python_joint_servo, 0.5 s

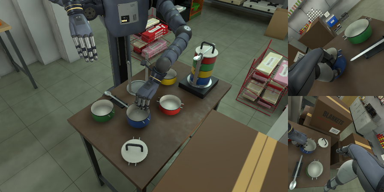R joints -10 125 24 114 102 -56 41, 497 -320 337, 0 0 -100, 100 0 0, 96, tips 15 -12 123, 21 106 124, 4 106 125, -13 107 122, -28 104 102. L joints 70 3 -78 59 80 -44 -18, 614 -151 54, 6 -14 -99, -39 91 -16, 0, tips 17 -43 123, 21 -58 125, 4 -51 123, -12 -51 122, -28 -54 109. Torso joints 635. Camera 1205 -423 734, -65 32 -69, 43 90 0
right.servo_j([-0.180, 2.181, 0.423, 1.985, 1.787, -0.975, 0.719])
right.gripper.move(0.096)
right.move_thumb(0.015, -0.012, 0.123)
right.move_index(0.021, 0.106, 0.124)
right.move_middle(0.004, 0.106, 0.125)
right.move_ring(-0.013, 0.107, 0.122)
right.move_little(-0.028, 0.104, 0.102)
left.servo_j([1.215, 0.047, -1.356, 1.038, 1.390, -0.775, -0.310])
left.gripper.move(0.000)
left.move_thumb(0.017, -0.043, 0.123)
left.move_index(0.021, -0.058, 0.125)
left.move_middle(0.004, -0.051, 0.123)
left.move_ring(-0.012, -0.051, 0.122)
left.move_little(-0.028, -0.054, 0.109)
torso.move(0.635)

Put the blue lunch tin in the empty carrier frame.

right.servo_j([-0.179, 2.181, 0.424, 1.985, 1.789, -0.976, 0.718])
left.servo_j([1.405, 0.121, -1.376, 1.329, 1.070, -0.943, 0.402])
left.move_thumb(0.019, -0.078, 0.101)
left.move_index(0.019, -0.032, 0.112)
left.move_middle(0.005, -0.042, 0.119)
left.move_little(-0.026, -0.051, 0.109)
